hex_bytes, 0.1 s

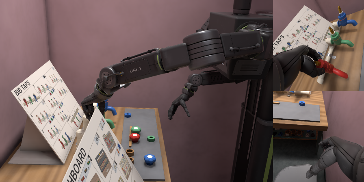R 231 595 1328, 8 84 -53, -88 31 36, 81, tips 13 -10 103, 18 89 104, 3 90 105, -11 90 102, -24 88 86. L -134 429 921, 1 100 -2, 82 -2 -58, 23, tips 11 -21 104, 20 -56 105, 5 -56 105, -8 -34 48, -18 -34 44. Camera 570, 1 33 94, 100 -3 0

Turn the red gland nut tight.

8008008008008008000008008008008008008008008008008008008008008008007FC7FE8008077EBAA4E4F800800800800800800800800800800800800800800800
